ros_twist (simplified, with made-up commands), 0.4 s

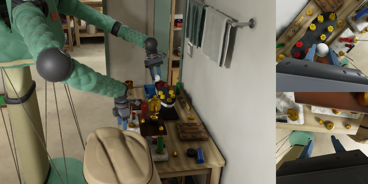R 517 -382 129, 0 0 -100, 39 -92 0, 60. L 732 -35 247, 18 -25 -95, -81 -59 0, 40. Base. Camera 548 -1620 980, 4 88 -46, 100 -4 0

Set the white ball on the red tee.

right_twist: {linear: {x: 0.059, y: -0.078, z: -0.143}, angular: {x: -0.01, y: -0.01, z: 0.46}}
right_gripper: {position: 0.060}
left_twist: {linear: {x: -0.183, y: -0.126, z: -0.031}, angular: {x: 0.00, y: 0.00, z: -0.01}}
left_gripper: {position: 0.030}
cmd_vel: {linear: {x: 0.000, y: 0.000}, angular: {z: 0.000}}
